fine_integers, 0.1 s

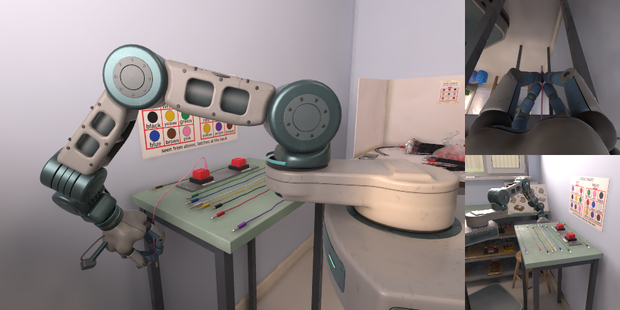R 593 -96 731, -23 -51 -83, 40 -83 39, 11, tips 0 -15 158, 15 0 158, 0 15 158, -15 0 158. Base. Camera 239 434 1120, 22 -95 -22, -98 -22 -4
59259,-9568,73072,25749,4701,-4558,1073,0,-1465,15758,1496,0,15763,0,1508,15762,-1523,0,15759,0,0,0

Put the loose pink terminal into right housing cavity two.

59256,-9594,73064,25747,4704,-4561,0,0,-965,15758,996,0,15763,0,1008,15762,-1023,0,15759,0,0,-1
